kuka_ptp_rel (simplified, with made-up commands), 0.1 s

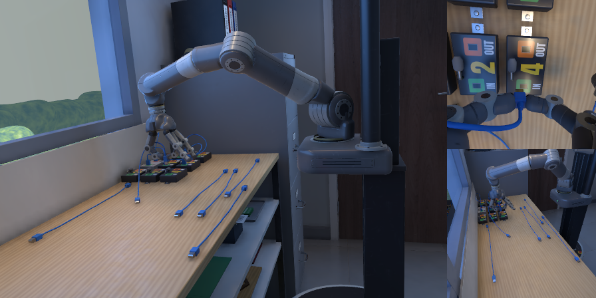R joints -44 55 -62 80 -105 -94 6, 667 92 87, -8 0 -100, -100 -3 8, 9, tips 0 -19 158, 30 102 173, 0 13 160, -30 103 173. Torso joints 710. Base. Camera -11 1330 378, 33 -92 -19, -94 -32 -9

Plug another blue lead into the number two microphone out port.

PTP_REL {A1 3.22, A2 0.92, A3 1.17, A4 -4.43, A5 0.43, A6 -2.67, A7 1.88}
GRIP(0.0)
